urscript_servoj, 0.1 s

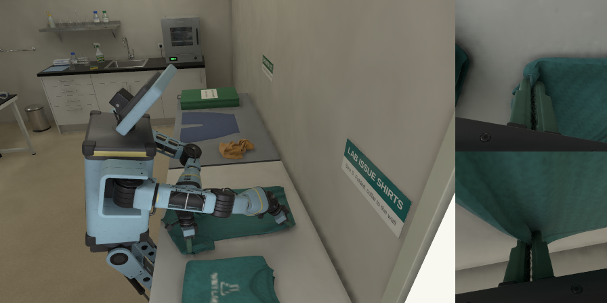R joints 86 13 -111 44 53 -40 73, 705 -208 18, 60 -14 -79, 21 98 0, 4. L joints 78 -13 -110 92 -119 61 -67, 204 -198 19, -7 -30 -95, 0 96 -30, 4. Torso joints 495. Base. Camera 122 -1123 1042, 25 83 -50, 95 -30 -3
servoj([1.4946, 0.2253, -1.9328, 0.7620, 0.9268, -0.7010, 1.2743]) # right
rq_move(245) # right
servoj([1.3573, -0.2283, -1.9205, 1.6065, -2.0717, 1.0606, -1.1749]) # left
rq_move(246) # left
set_torso([0.495])
set_base([0.000, 0.000, 0.0000])

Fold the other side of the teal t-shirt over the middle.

servoj([1.5091, 0.2363, -1.9291, 0.7896, 0.9248, -0.7173, 1.2778]) # right
rq_move(255) # right
servoj([1.3835, -0.2187, -1.9052, 1.6472, -2.0638, 1.0879, -1.1558]) # left
rq_move(255) # left
set_base([0.000, 0.000, 0.0001])
